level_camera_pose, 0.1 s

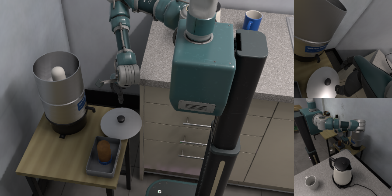R -102 991 959, 0 100 0, -36 0 93, 56, tips 15 11 124, 24 82 125, 6 82 125, -10 40 66, -22 39 59. Base. Camera 1189, 1 72 69, 100 -2 0
R475748490500600500464500593056t500500500i500500500m500500500r500500500l500500500 B500500500

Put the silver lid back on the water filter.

R476762490500600500462500593056t500499500r500500499l501500499
